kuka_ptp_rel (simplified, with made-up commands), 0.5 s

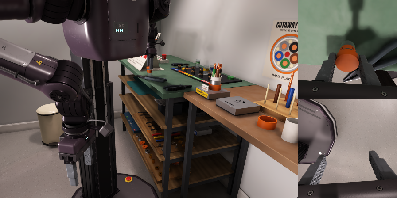R joints 47 82 -91 133 -59 -33 102, 229 -282 791, 0 0 -100, 50 -87 0, 75. L joints 20 137 -146 115 22 21 117, -182 497 917, -1 0 -100, 86 -50 0, 39. Torso joints 741. Base. Camera 675 -522 1187, -60 72 -35, 76 65 2

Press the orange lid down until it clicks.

R: PTP_REL {A1 -0.03, A2 0.03, A3 -0.02, A4 -0.09, A5 0.13, A6 0.05, A7 -0.15}
L: PTP_REL {A1 -1.31, A2 0.92, A3 0.44, A4 0.47, A5 0.29, A6 0.90, A7 -0.06}
L: GRIP(54.1)
